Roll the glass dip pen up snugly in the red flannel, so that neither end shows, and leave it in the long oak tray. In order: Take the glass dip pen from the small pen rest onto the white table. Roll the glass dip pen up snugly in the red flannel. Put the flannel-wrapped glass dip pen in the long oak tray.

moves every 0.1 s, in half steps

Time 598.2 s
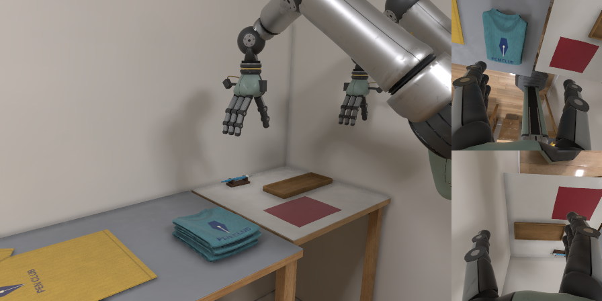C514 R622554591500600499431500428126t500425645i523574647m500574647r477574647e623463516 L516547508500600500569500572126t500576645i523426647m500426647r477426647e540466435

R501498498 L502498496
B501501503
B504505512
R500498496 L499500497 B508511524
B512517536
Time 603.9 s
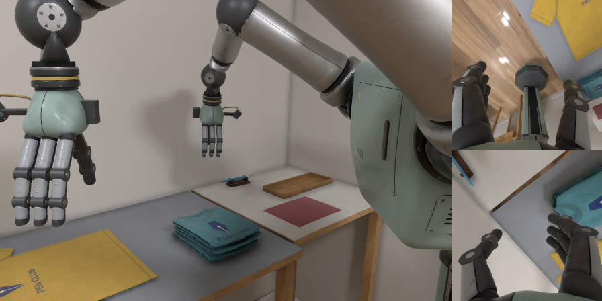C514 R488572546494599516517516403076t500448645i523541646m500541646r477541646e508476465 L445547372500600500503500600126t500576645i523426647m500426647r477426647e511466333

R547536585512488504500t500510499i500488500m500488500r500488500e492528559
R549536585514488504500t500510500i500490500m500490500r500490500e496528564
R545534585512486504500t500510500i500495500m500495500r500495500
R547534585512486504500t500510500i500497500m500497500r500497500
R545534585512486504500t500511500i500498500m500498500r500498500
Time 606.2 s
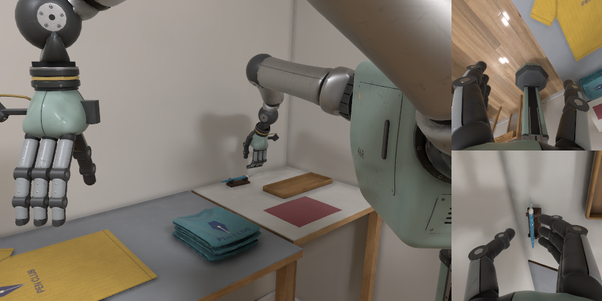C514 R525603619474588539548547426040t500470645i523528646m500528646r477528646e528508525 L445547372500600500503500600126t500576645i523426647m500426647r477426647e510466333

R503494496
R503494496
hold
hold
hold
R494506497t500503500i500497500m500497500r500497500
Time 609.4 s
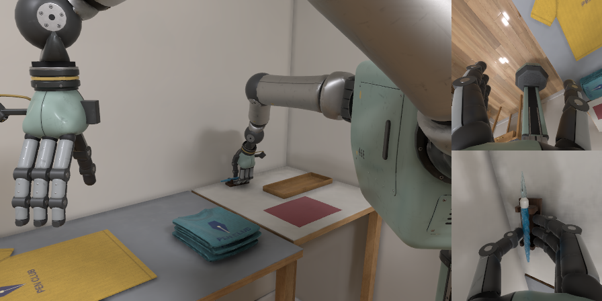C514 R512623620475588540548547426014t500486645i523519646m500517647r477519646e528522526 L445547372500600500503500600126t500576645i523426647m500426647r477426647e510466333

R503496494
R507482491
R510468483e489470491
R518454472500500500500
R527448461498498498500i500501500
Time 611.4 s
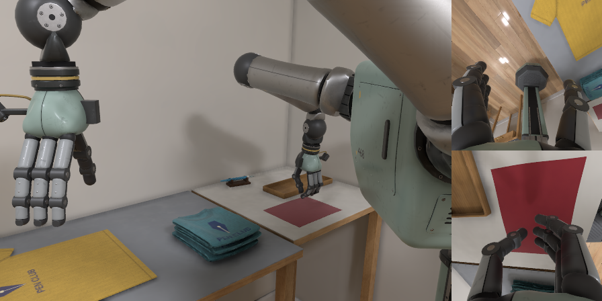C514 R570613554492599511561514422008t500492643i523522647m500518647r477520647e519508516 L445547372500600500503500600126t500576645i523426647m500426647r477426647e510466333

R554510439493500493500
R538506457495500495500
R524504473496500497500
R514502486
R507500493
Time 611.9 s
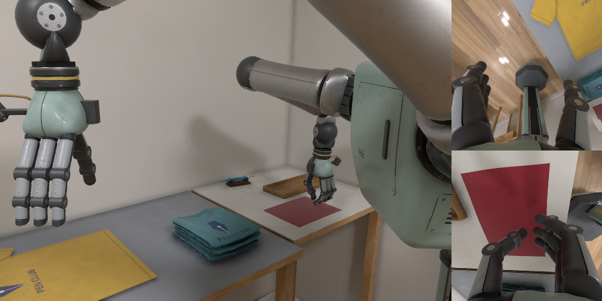C514 R578615545495600508562509422008t500492643i523522647m500518647r477520647e521510519 L445547372500600500503500600126t500576645i523426647m500426647r477426647e510466333

R504498497
hold
hold
hold
R493496509t500488502i500496500r500498500
R483492520502502502500t500484502i500499500m500504500r500501500
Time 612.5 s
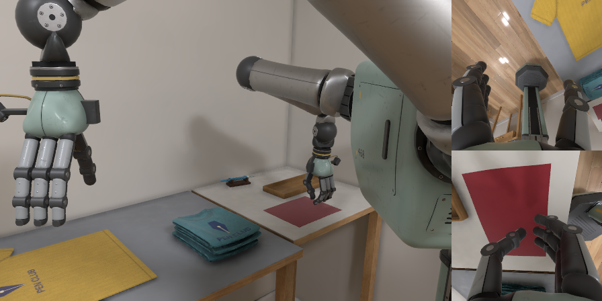C514 R576614547495600508561509422013t500487644i523521647m500518647r477520647e521510519 L445547372500600500503500600126t500576645i523426647m500426647r477426647e510466333

R471488537505504505500t500483501i500504500m500507499r500505500
R461484551509504507500t500486500i500508500m500509499r500508500
R449480566509504507500t500491500
R442476573511506508500m500504500
R439476577511506508500
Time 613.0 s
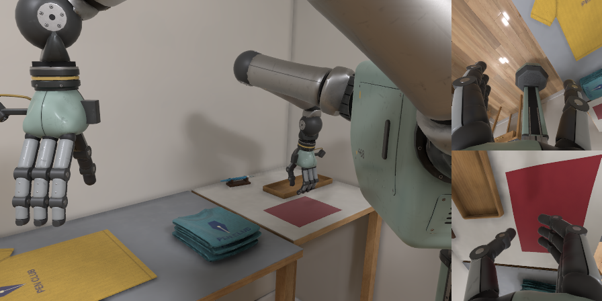C514 R563610564489598516557519420038t500471645i523528647m500528646r477527647e519506516 L445547372500600500503500600126t500576645i523426647m500426647r477426647e510466333

R439478577511506509500
R439480577513504510500
R439482579513504510500
R440488575511504508500
R439492577511502508500
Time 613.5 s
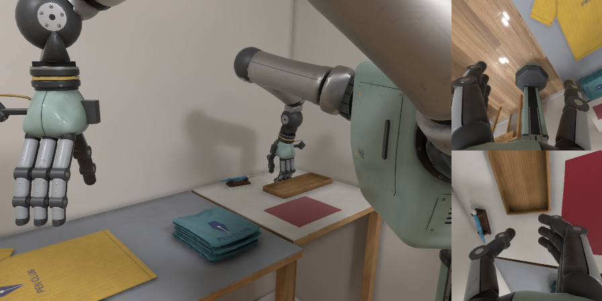C514 R546606585483595526552531420039t500471645i523528647m500528646r477528647e519504515 L445547372500600500503500600126t500576645i523426647m500426647r477426647e510466333

R439498577513500508500
R439500577513500508500
R439500579511500508500
R441500577511500508500
R446500570511500508500
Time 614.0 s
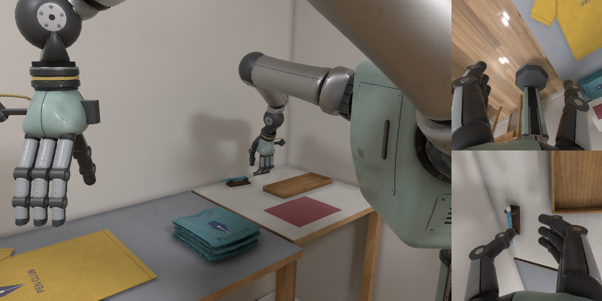C514 R529607607477591535550542424039t500471645i523528647m500528646r477528647e523507520 L445547372500600500503500600126t500576645i523426647m500426647r477426647e510466333

R456500559511500506500
R468498542
R481498524506500503500
R492498511
R500498502
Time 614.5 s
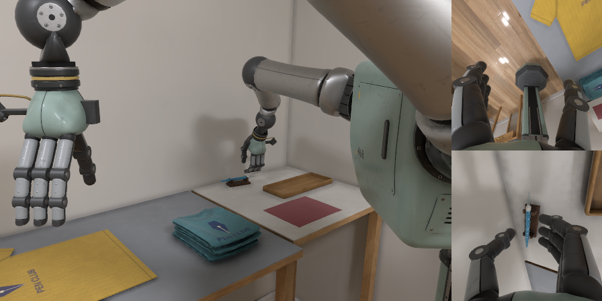C514 R522607616475588539548547426039t500471645i523528647m500528646r477528647e525510523 L445547372500600500503500600126t500576645i523426647m500426647r477426647e510466333

hold
hold
R492506501494504497500t500504500i500496500m500497500r500496500
R481514504489508494500t500505500i500495500m500496500r500495500
R469524506483512492500t500505500i500495500m500496500r500495500
R463532507479516489500t500504500i500496500m500496500r500496500
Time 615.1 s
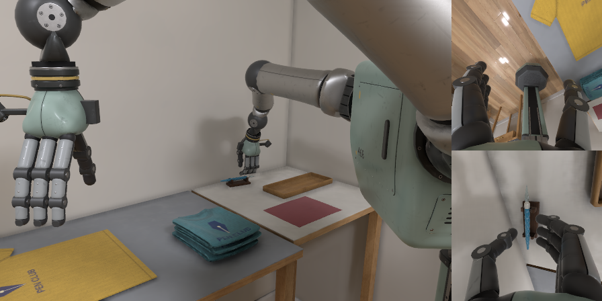C514 R517612617481593532545537419031t500475645i523523647m500524646r477523647e528513525 L445547372500600500503500600126t500576645i523426647m500426647r477426647e510466333

R471532508485512490500i500499500m500499500r500499500
R481530508491508495500t500506498i500497499m500498499r500497499
R489528507t500501500i500499500m500498500r500499500
R497524506t500502500i500498500m500499501r500498500
R499520504500500500500t500499501i500500501m500501501r500500501
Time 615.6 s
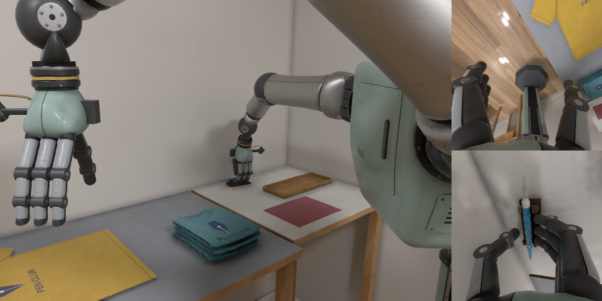C514 R513621620487596526542529414025t500479644i523521647m500522647r477520646e535522531 L445547372500600500503500600126t500576645i523426647m500426647r477426647e510466333

R500514502m500499500
Rm500499500
Rt500499500
R501496496i500500499
hold
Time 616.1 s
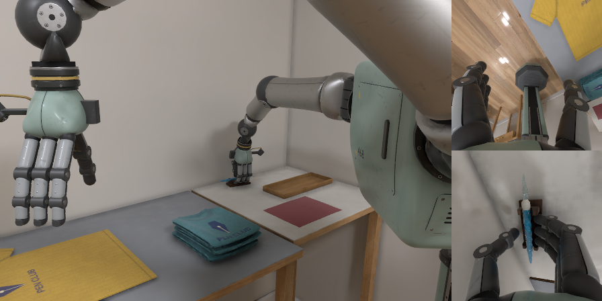C514 R513622620487596526542529414026t500478645i523521647m500521647r477521647e536524532 L445547372500600500503500600126t500576645i523426647m500426647r477426647e510466333

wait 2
Rt500507499m500494498
hold
Rt500507499m500494498
Rt500507499m500496499
Rt500507499m500496499
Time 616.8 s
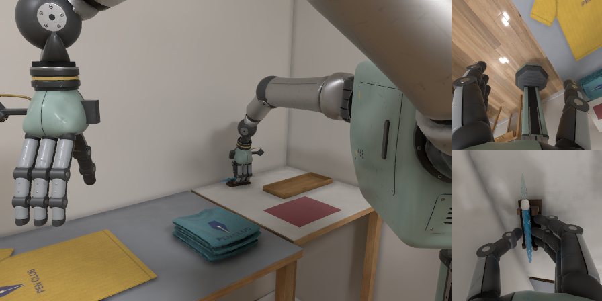C514 R513622620487596526542529414012t500485644i523521646m500515645r477521647e536524532 L445547372500600500503500600126t500576645i523426647m500426647r477426647e510466333

Rt500507499m500496500
Rt500507499
hold
Rt500506499
Rt500506499
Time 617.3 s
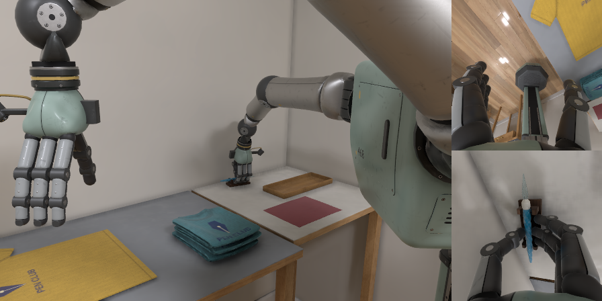C514 R513622620487596526542529414008t500489644i523521646m500515646r477521647e536524532 L445547372500600500503500600126t500576645i523426647m500426647r477426647e510466333

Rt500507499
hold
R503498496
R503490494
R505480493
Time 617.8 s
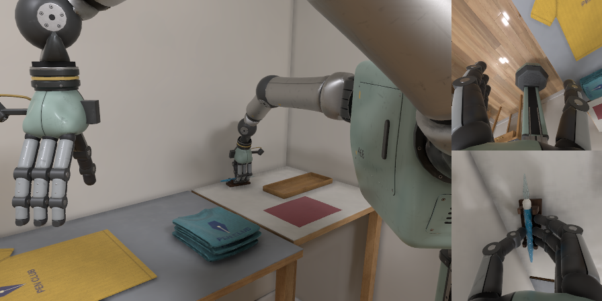C514 R513621620487596526542529414008t500491645i523521646m500517647r477521647e536523532 L445547372500600500503500600126t500576645i523426647m500426647r477426647e510466333

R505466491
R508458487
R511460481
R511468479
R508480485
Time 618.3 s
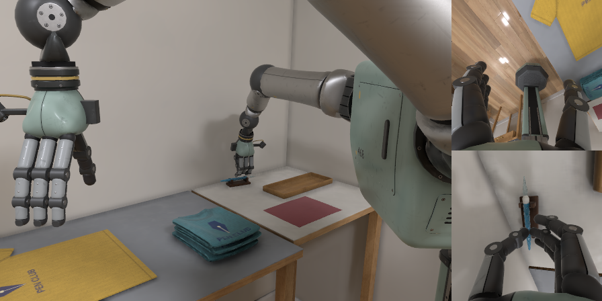C514 R514613617487596526542529414000t500495644i523521646m500512645r477521647e531515528 L445547372500600500503500600126t500576645i523426647m500426647r477426647e510466333

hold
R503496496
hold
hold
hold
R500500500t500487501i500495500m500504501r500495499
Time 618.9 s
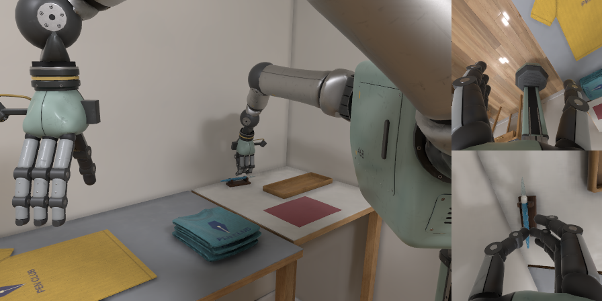C514 R515612616487596526542529414000t500495644i523521646m500512645r477521647e530514527 L445547372500600500503500600126t500576645i523426647m500426647r477426647e510466333

R500502502t500484501i500498500m500508501r500498499
R502504502498500500500t500482501i500503500m500511501r500503499
R500506502r500505500
R499508504498500498500
R499508504498500498500t500496500
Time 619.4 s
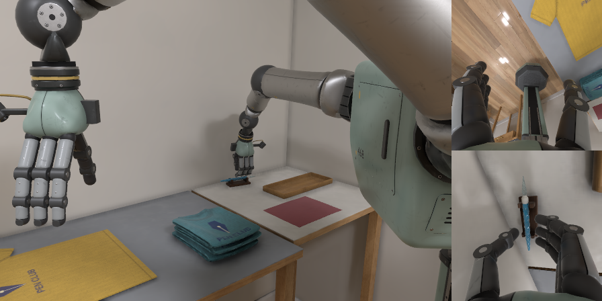C514 R514614617488596525542528414028t500477645i523523646m500523646r477522646e533517529 L445547372500600500503500600126t500576645i523426647m500426647r477426647e510466333

R498508502498500500500
R498508502498500500500
R499514504
R499518504
R499522504
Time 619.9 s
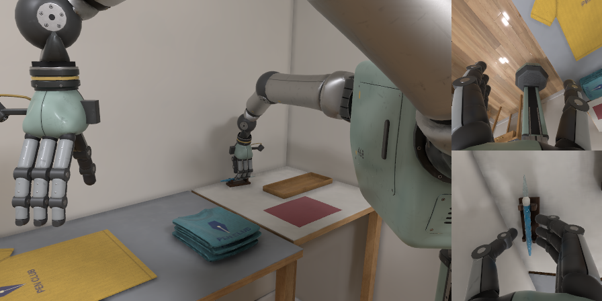C514 R513618619489597523543526413031t500475645i523523646m500523646r477523646e537521532 L445547372500600500503500600126t500576645i523426647m500426647r477426647e510466333

R497522504
R500518502
R502512500
R500506498
hold
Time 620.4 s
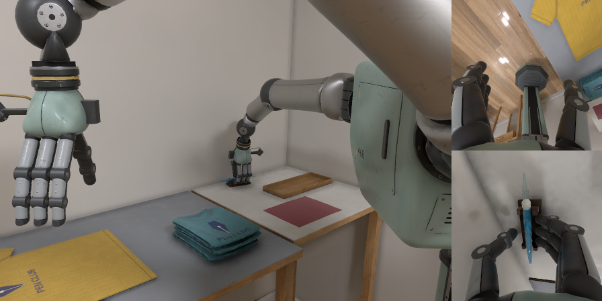C514 R513623620489597523543526413030t500475645i523523646m500523646r477522646e540526534 L445547372500600500503500600126t500576645i523426647m500426647r477426647e510466333

R502500498i500501501m500501501
Rr500502501
hold
R502498498i500502501
R502496498
Rm500501501
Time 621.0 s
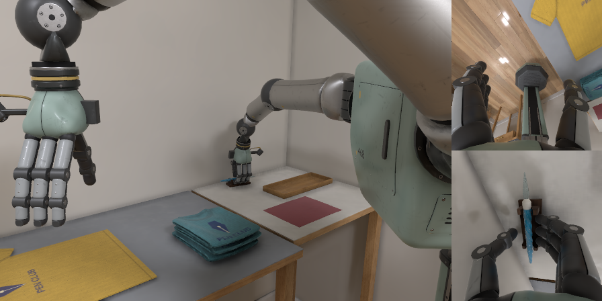C514 R513623620489597523543526413031t500475645i523523647m500524647r477523647e540526534 L445547372500600500503500600126t500576645i523426647m500426647r477426647e510466333

hold
Rr500501500
hold
Rt500506501m500501500
Rt500508499m500499500
Rt500509498m500495499
